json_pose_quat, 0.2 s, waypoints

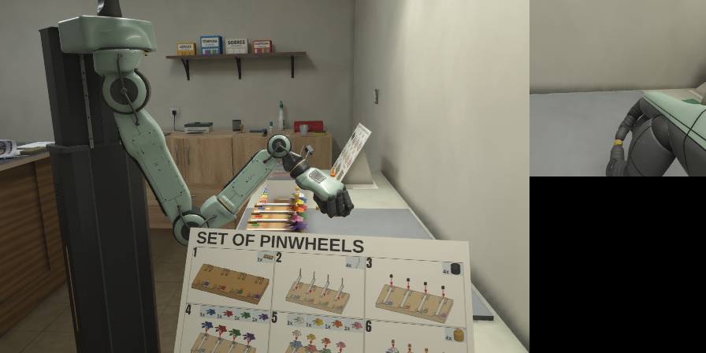R 463 415 109, 10 33 -94, 99 -10 7, 1, tips 22 41 128, 25 68 130, 8 55 75, -13 52 68. Base. Camera 1105 -573 498, -67 71 -22, 73 68 -2
{"arm": {"position": [0.463, 0.415, 0.109], "rotation": [0.089, -0.725, -0.666, -0.149], "gripper": 0.001, "thumb": [0.022, 0.041, 0.128], "index": [0.025, 0.068, 0.130], "middle": [0.008, 0.055, 0.075], "ring": [-0.013, 0.052, 0.068]}, "base": [0.000, 0.000, 0.000]}

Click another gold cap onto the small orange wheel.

{"arm": {"position": [0.411, 0.427, 0.115], "rotation": [0.095, -0.719, -0.672, -0.147], "gripper": 0.000, "thumb": [0.024, 0.050, 0.124], "index": [0.026, 0.060, 0.126]}}
